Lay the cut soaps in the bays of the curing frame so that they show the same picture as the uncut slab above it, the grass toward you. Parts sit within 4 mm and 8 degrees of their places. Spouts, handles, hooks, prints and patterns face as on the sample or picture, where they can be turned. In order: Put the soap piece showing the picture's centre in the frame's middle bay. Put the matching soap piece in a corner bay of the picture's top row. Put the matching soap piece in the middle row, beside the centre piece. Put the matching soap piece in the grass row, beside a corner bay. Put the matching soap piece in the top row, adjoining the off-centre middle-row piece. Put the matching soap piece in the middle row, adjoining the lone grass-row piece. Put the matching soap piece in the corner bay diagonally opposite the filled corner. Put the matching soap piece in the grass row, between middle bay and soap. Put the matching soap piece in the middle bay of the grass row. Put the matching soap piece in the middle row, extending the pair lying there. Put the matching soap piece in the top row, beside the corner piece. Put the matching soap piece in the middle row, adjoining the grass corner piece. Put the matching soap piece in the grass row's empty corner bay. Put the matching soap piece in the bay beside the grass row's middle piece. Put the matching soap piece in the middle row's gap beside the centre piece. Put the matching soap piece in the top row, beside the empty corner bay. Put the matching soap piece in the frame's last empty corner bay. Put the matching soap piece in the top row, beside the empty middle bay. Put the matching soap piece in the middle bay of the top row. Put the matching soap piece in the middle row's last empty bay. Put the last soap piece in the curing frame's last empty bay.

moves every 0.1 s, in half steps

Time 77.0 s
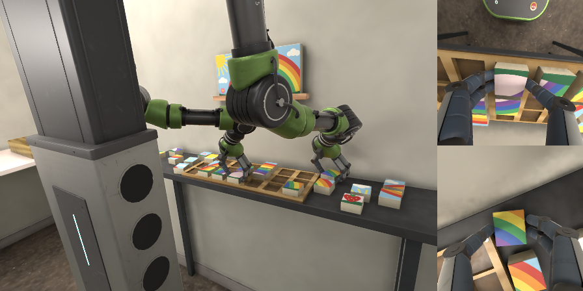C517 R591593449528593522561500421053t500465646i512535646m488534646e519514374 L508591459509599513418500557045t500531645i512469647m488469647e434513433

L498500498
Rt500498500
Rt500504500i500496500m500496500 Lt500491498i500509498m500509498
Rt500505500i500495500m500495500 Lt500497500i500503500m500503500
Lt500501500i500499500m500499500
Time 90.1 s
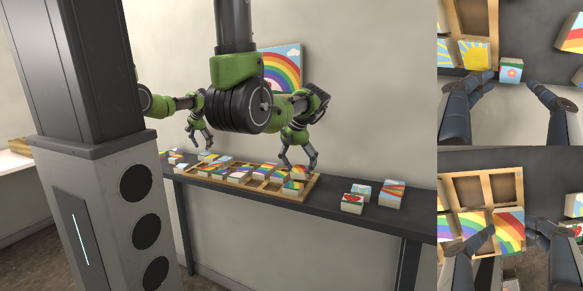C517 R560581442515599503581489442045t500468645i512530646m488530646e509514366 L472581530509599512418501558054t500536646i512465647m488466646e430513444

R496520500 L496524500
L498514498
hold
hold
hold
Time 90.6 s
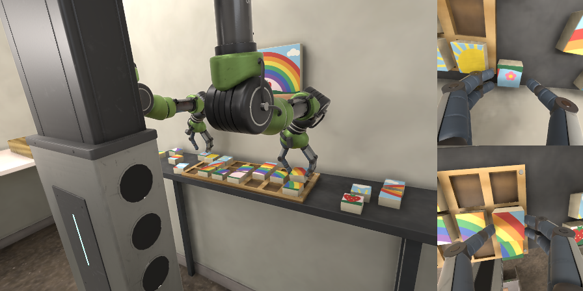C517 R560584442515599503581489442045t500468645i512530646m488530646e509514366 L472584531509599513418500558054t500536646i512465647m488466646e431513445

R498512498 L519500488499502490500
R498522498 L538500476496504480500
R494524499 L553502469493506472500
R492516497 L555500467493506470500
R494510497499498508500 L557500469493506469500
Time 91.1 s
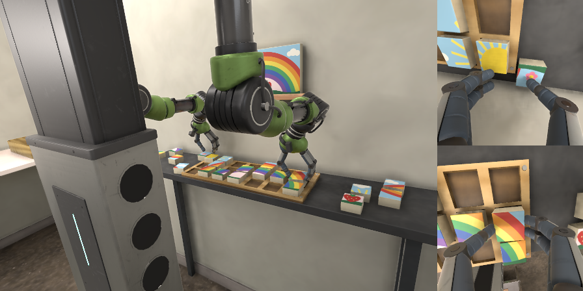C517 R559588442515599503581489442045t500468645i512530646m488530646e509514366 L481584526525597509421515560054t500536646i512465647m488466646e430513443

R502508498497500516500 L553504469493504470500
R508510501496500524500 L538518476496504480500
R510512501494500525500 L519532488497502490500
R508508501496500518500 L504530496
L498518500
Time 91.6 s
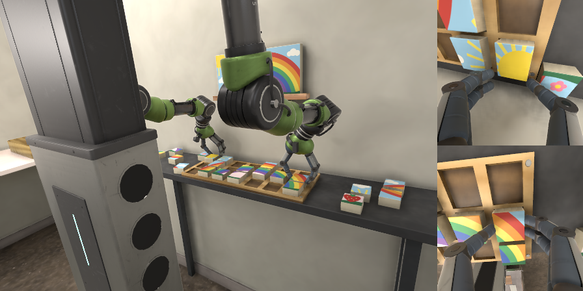C517 R561590442500600500582500443045t500468645i512530646m488530646e515514372 L488589522535593505425525561054t500536646i512465647m488466646e429513442

L490506503
L486498505
L488482503
L494466503
L485466511505498508500
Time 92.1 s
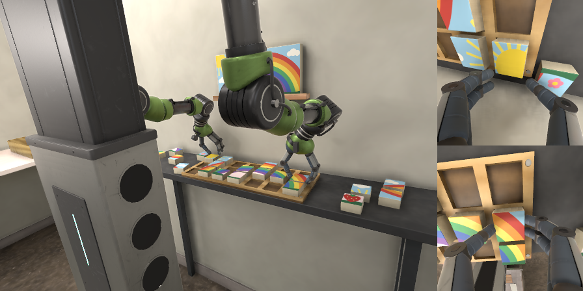C517 R561590442500600500582500443045t500468645i512530646m488530646e516514373 L486586523535593505425525561054t500536646i512465647m488466646e429513442

L468476523508496517500
L455488532510494525500
L451490537513492527500
L451492537513492527500
L453494534512494525500
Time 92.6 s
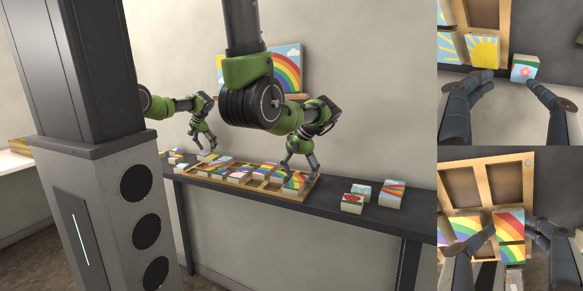C517 R561590442500600500582500443045t500468645i512530646m488530646e516514373 L477583531518597514419506558054t500536646i512465647m488466646e430513443

L468502523508496517500
L483508512
hold
L498504498
hold
hold
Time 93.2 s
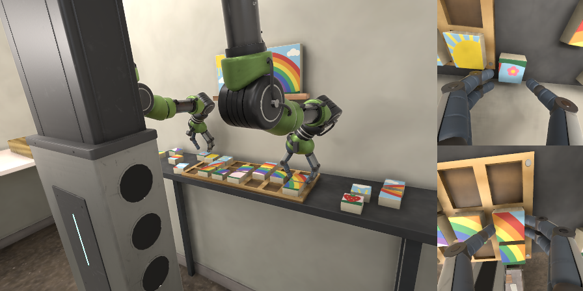C517 R561590442500600500582500443045t500468645i512530646m488530646e516514373 L473584533512598517418500557054t500536646i512465647m488466646e431513445

hold
L517498484497504490500
L533498471492506483500
L545498460490508475500
L548498457488508475500
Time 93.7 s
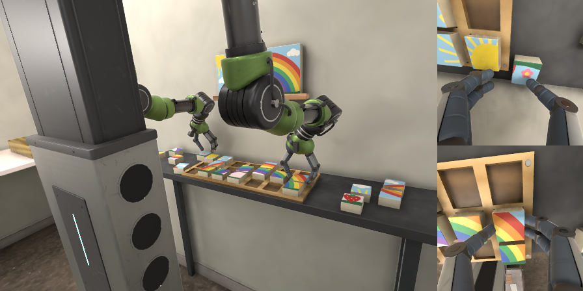C517 R561590442500600500582500443045t500468645i512530646m488530646e516514373 L479584528522597512421511560054t500536646i512465647m488466646e430513443

L548498459487510473500
L547502462490510475500
L531516471492506481500
L515530485
L504530496
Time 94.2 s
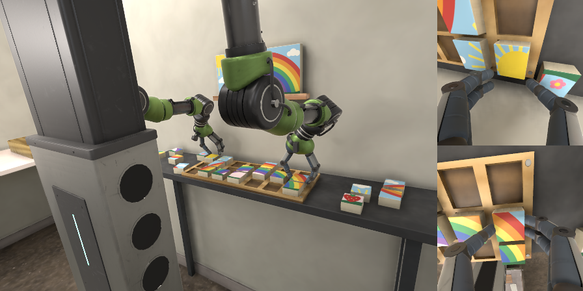C517 R561590442500600500582500443045t500468645i512530646m488530646e516514373 L487588522536593505426525562054t500536646i512465647m488466646e428513441

L498518500
L492506505
L486498505
L488482503
L492466503500500502500t500502500
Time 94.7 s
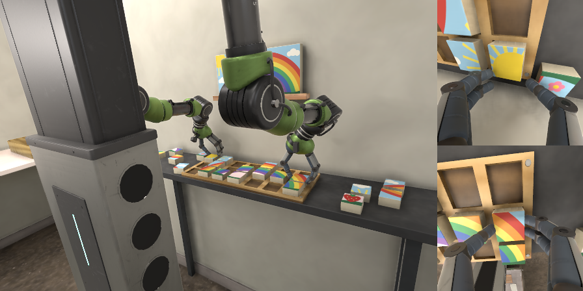C517 R561590442500600500582500443045t500468645i512530646m488530646e516514373 L486588523536593505426525562054t500536646i512464647m488466646e428513441

L485466511505498510500t500501500
L470476525508496517500
L457488534510494523500
L453492536512494525500
L451494537513494527500
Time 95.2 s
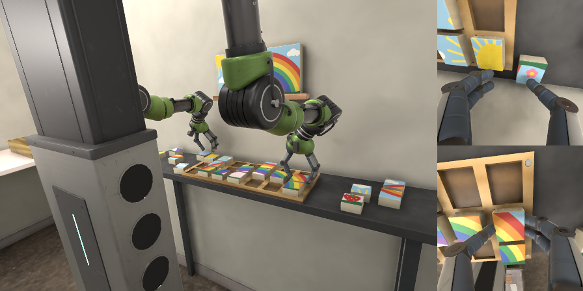C517 R561590442500600500582500443045t500468645i512530646m488530646e516514373 L478583529522597512422511561054t500536645i512464647m488466646e429513443

L455494534512494525500
L468500525508494517500
L483506512505498510500
L494508503
hold
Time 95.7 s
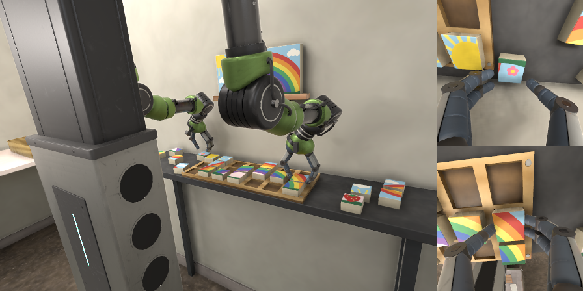C517 R561590442500600500582500443045t500468645i512530646m488530646e516514373 L473584533512598517420500560054t500536645i512464647m488466646e430513445

hold
hold
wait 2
L517498484495502490500
L533498469492506483500
L546498460490508475500
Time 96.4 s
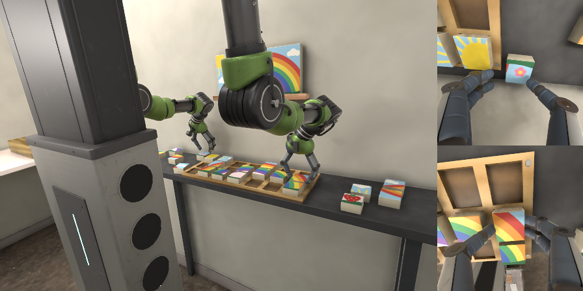C517 R561590442500600500582500443045t500468645i512530646m488530646e516514373 L476584530518597514421506561054t500536645i512464647m488466646e430513444

L548500457488508475500
L548498459487508473500
L545502460488508475500
L531516471492504483500
L515530485495502490500
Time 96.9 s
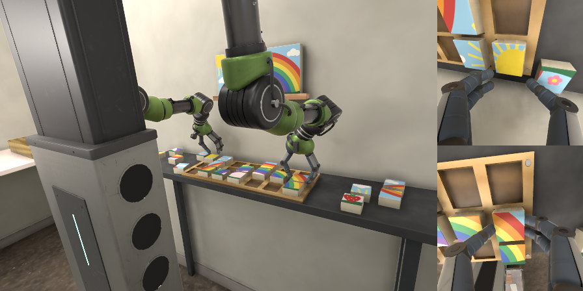C517 R561590442500600500582500443045t500468645i512530646m488530646e516514373 L486586522535594505427524563054t500536645i512464647m488466646e428513441

L503530494
L498518500
L492506505
L487500507
L488482505
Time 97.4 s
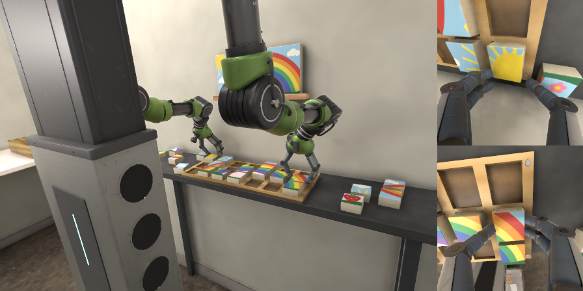C517 R561590442500600500582500443045t500468645i512530646m488530646e516514373 L485589523536593504427525563055t500536645i512462647m488466646e428513442

L492466503502500502500i500503499
L485466511505498510500
L470476523510496517500i500501500
L459488534510494523500
L453492538512494525500
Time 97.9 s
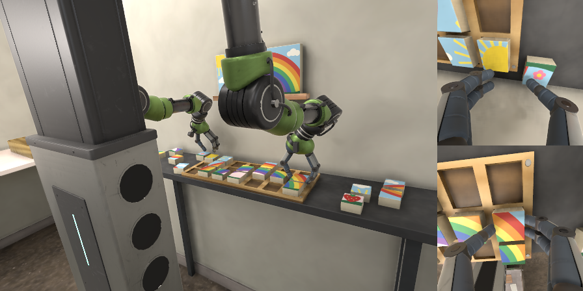C517 R561590442500600500582500443045t500468645i512530646m488530646e516514373 L480584528526596509423515563054t500536645i512465647m488466646e428513442

L451494539512492525500
L453494534512494525500
L468500523510496517500
L483506512505498510500
L494508503
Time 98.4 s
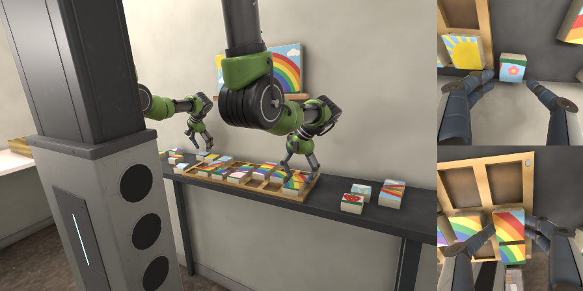C517 R561590442500600500582500443045t500468645i512530646m488530646e516514373 L472584534513598517420500560054t500536645i512465647m488466646e430513444

hold
hold
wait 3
L495502492496500502500
L491506489493500507500
L491514491493500507500
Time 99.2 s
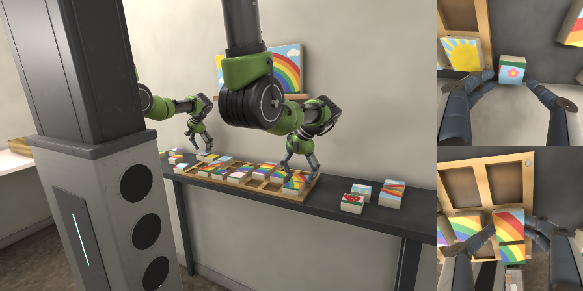C517 R561590442500600500582500443045t500468645i512530646m488530646e516514373 L472585533511598515420500560054t500536645i512465647m488466646e430513445

L493520495
L498528498498500500500
L500528498
L500526498
L498518498
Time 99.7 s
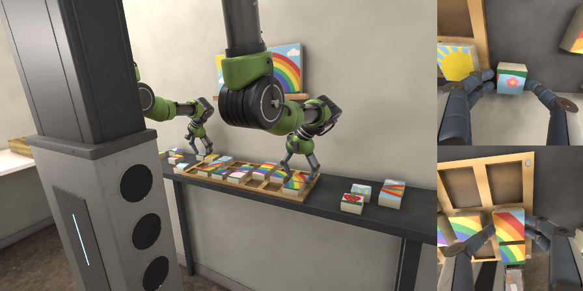C517 R561590442500600500582500443045t500468645i512530646m488530646e516514373 L471590532509599513420500560054t500536645i512465647m488466646e432512446

L498510498
L498504498
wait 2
Rt500506499i500494499m500494499 Lt500495500i500505500m500505500
Rt500501500i500499500m500499500
Rt500498500i500502500m500502500 Lt500495500i500505500m500505500
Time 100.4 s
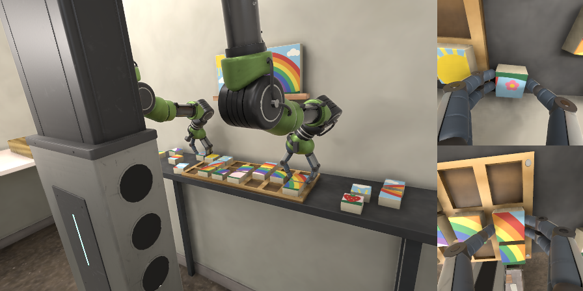C517 R561590442500600500582500443046t500467645i512530647m488530646e516514373 L471592532510599512420500560048t500534646i512469647m488468647e432512447

Rt500497500i500503500m500503500 Lt500501500i500499500m500501500
Rt500498500 Lt500495499i500504499m500503499
Lt500489498i500507499m500507499
Lt500485496i500511498m500510498
hold
R498492498 L500490498i500512498m500511498
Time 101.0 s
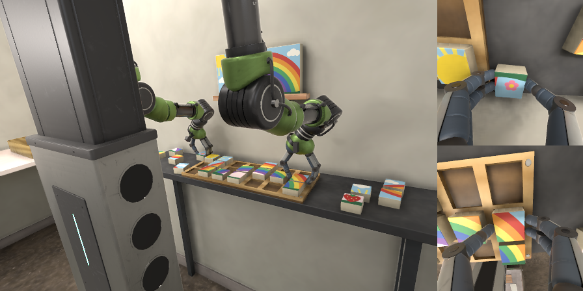C517 R561590442500600500582500443051t500465645i512533647m488533646e516514373 L471592532510599513420500560045t500531645i512469647m488469646e432512447

R498480498 L500476498
R500466496i500501500m500501500 L500458498
R501452494 L498444496
R508448483 L497440486500500498500
R519452470502500498500 L493446470500500496500
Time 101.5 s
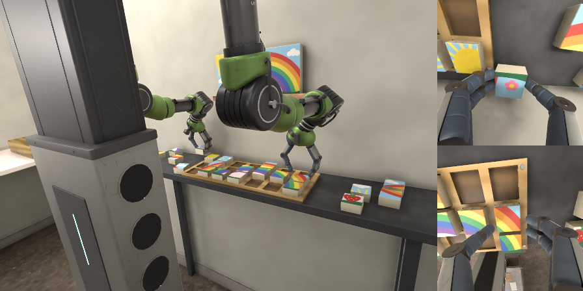C517 R562581441500600500582500443052t500465645i512534647m488534646e514514371 L471582531510599513420500560045t500531645i512469647m488469646e430513444

R532466451504500498500 L489460447501498494500
R544480432506500495500 L487476425501498492500
R554492415506500495500 L483490403501498492500
R561498404506500495500 L482498387501498490500
R567500401506500495500 L479500379501498490500
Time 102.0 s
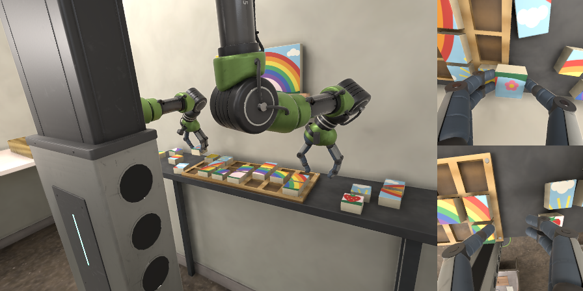C517 R573578425502600505582501443052t500465645i512534647m488534646e511514369 L468578513516598514420505559045t500531645i512469647m488469646e420514430

R567500401506500495500 L479500377501496488500
R562500410504500496500 L479500385501496490500
R553504423504500496500 L481504397501498490500
R541512440502500496500 L484510417501498490500
R526522457502500496500 L488520439
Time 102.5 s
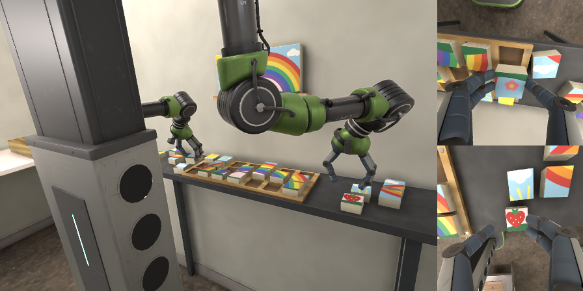C517 R585579407505600508582501443052t500465645i512534647m488534646e513514370 L464579490523596516419510558045t500531645i512469647m488469646e403511416

R516528474 L493524463
R507530489 L494528480500500498500
R502524496 L497522492
hold
hold
